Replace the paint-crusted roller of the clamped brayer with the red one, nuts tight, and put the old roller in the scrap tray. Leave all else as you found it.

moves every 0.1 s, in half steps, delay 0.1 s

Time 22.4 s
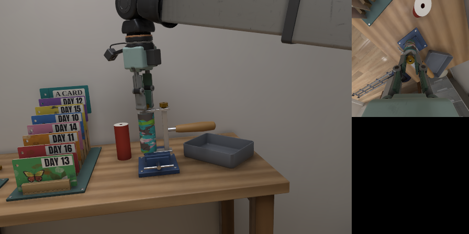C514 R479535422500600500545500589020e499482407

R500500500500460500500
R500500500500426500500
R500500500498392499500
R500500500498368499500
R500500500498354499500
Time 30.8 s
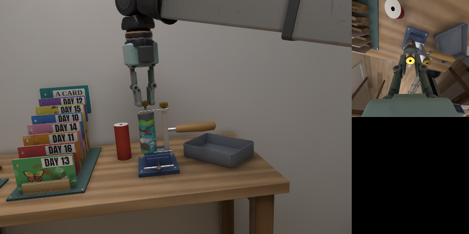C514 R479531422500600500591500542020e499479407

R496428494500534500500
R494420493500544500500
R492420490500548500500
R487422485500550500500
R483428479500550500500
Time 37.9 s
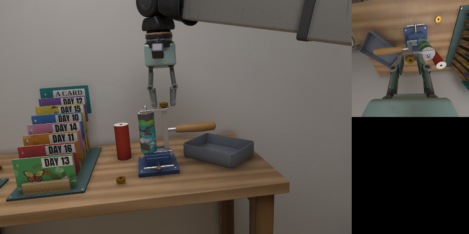C514 R491534423500600500400500495033e510482407

hold
hold
R500500500500500500467
hold
hold
hold
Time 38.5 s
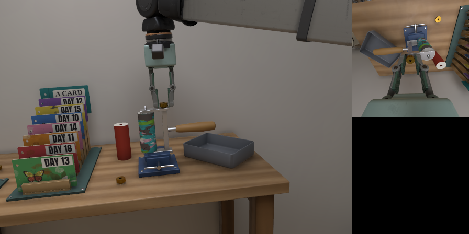C514 R491534423500600500400500495020e510482407

R500500500500488500500
R500500500500466500500
R500500500500432500500
R500500500500396500500
R500500500500370500500
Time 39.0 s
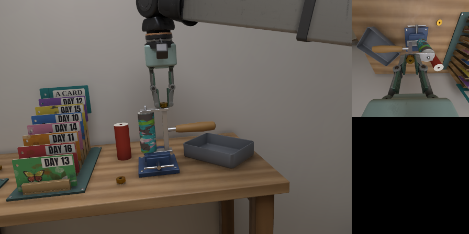C514 R491534423500600500403500474020e510482407

R500500500500354500500
R500500500500348500500
R498500499500346500500
R498500499500346500500
R498500499500346500500
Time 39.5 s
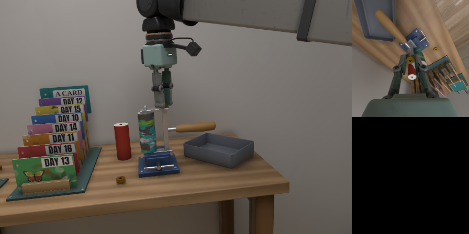C514 R491534424500600500458500409020e510482407

R498500499500346500500
R498500499500346500500
R498500499500346500500
R498500499500346500500
R498500499500346500500
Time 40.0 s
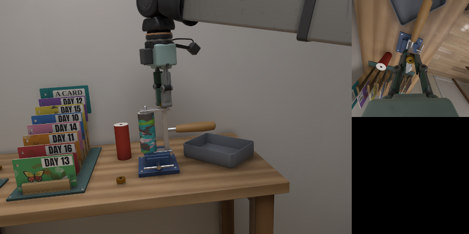C514 R491534424500600500565500424020e510482407

R498500499500344500500
R498500499500344500500
R498500499500346500500
R498500499500358500500
R498500499500380500500
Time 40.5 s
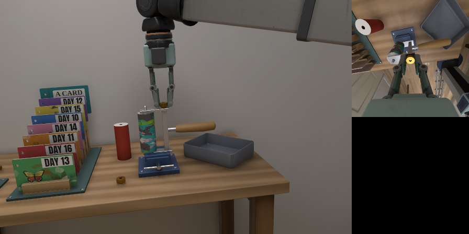C514 R491534424500600500599500517020e509482408

R498500499500412500500
R500500500500448500500
hold
hold
hold
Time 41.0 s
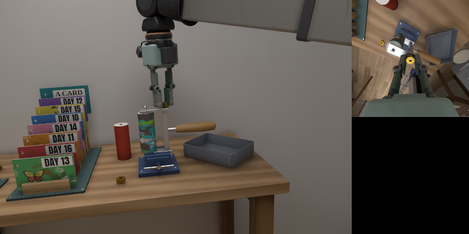C514 R491534424500600500579500561020e509482408

hold
hold
R498500499500500500510
hold
hold
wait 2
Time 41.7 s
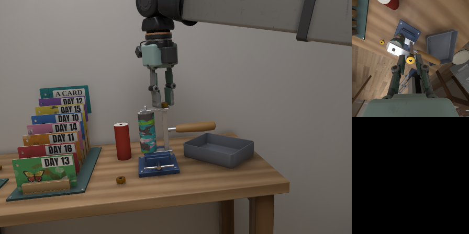C514 R490534423500600500579500561030e509482407

hold
R502500501500514500500
R502500501500538500500
R502500501500574500500
R500500500500608500500
R500500500500632500500
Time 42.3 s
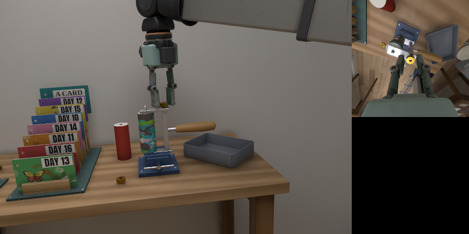C514 R491534424500600500591500541030e509482408

R500500500500646500500
R500500500500650500500
R500500500500654500500
R500500500500654500500
R500500500500654500500
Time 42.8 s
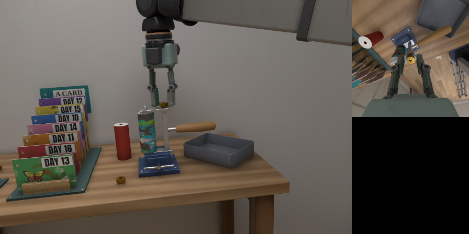C514 R491534424500600500585500447030e510482408

R500500500500654500500
R500500500500654500500
R500500500500654500500
R500500500500654500500
R500500500500654500500
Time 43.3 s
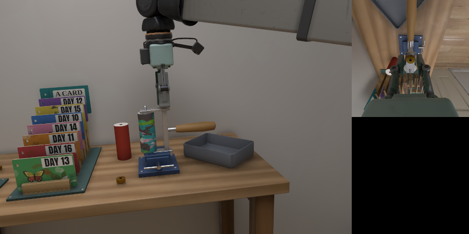C514 R491534424500600500498500400030e509482407

R500500500500654500500
R500500500500654500500
R500500500500654500500
R500500500500654500500
R500500500500654500500
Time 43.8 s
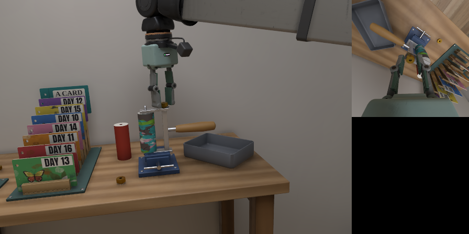C514 R491534424500600500418500442030e509482407

R500500500500654500500
R500500500500654500500
R500500500500654500500
R500500500500654500500
R500502500500654500500
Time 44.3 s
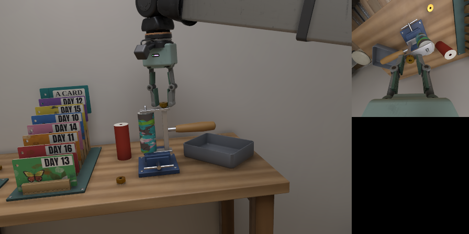C514 R491534424500600500409500541030e509482408

R500502500502654501500
R500500500502654501500
R500500500502654501500
R500500500500644500500
R500500500500626500500
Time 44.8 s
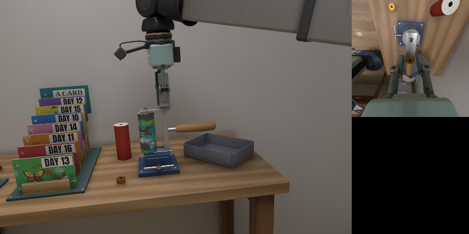C514 R491534424500600500500500600030e509482407

R500500500500592500500
R500500500500556500500
hold
hold
hold
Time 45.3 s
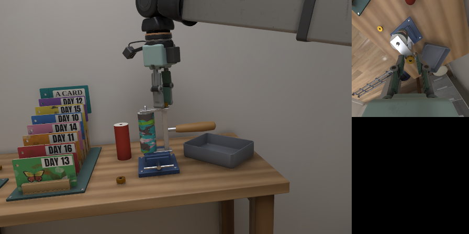C514 R491534424500600500548500588030e509482408

hold
hold
R500500500500500500470
hold
hold
hold
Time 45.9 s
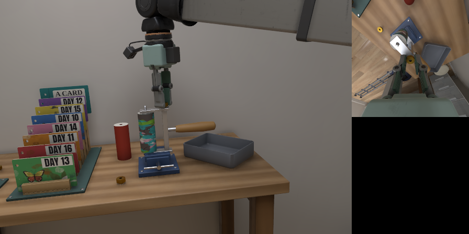C514 R491534424500600500549500587020e509482408

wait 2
R500500500500486500500
R500500500500460500500
R500500500500426500500
R500500500500392500500
R500500500500368500500
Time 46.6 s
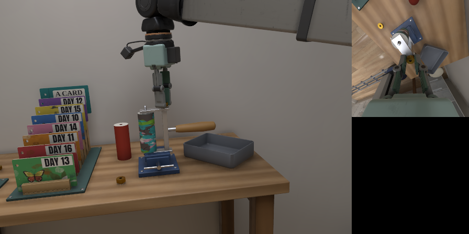C514 R491534424500600500527500596020e509482407

R500500500500354500500
R500500500500348500500
R500500500500346500500
R500500500500346500500
R500500500500346500500
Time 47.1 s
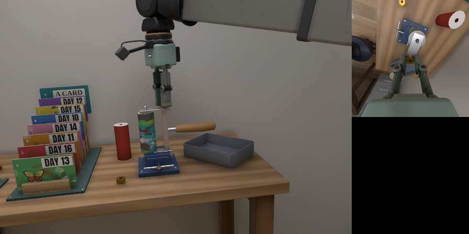C514 R491534423500600500435500576020e509482407

R500500500500346500500
R500500500500346500500
R500500500500346500500
R500500500500346500500
R500500500500346500500
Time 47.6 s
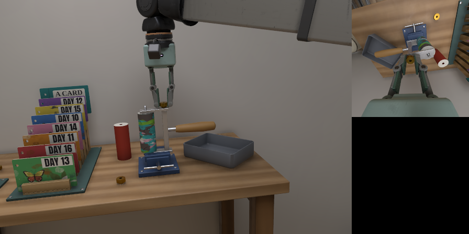C514 R491534423500600500402500483020e510482407

R500500500501346498500
R500500500501346498500
R500500500501346498500
R498500499500346500500
R498500499500344500500
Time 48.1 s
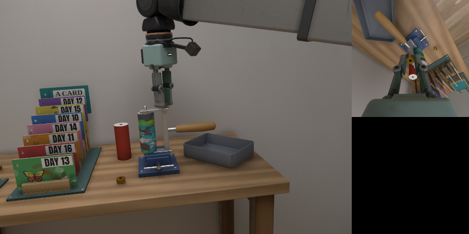C514 R491534424500600500465500406020e510482407

R498500499500344500500
R498500499500346500500
R498500499500346500500
R498500499500346500500
R498500499500346500500
